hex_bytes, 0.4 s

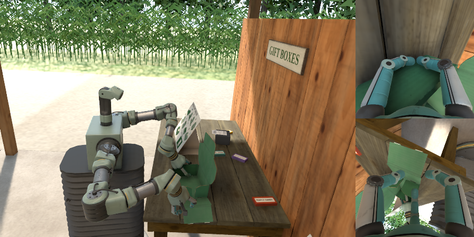R 70 801 972, 31 84 44, -94 20 26, 50, tips 0 -33 147, 28 17 147, -28 16 147. L 109 885 1367, 61 79 12, 61 -56 56, 10, tips 0 13 144, 8 -3 142, -15 -6 145. Base. Camera 904, 2 36 93, 100 -5 0

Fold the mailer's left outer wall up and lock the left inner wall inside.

5288478D092696D800BD780084F7E57A97C87DE8637C67DE8007FD7FD800800800FFF800800800800800800800800800800800800
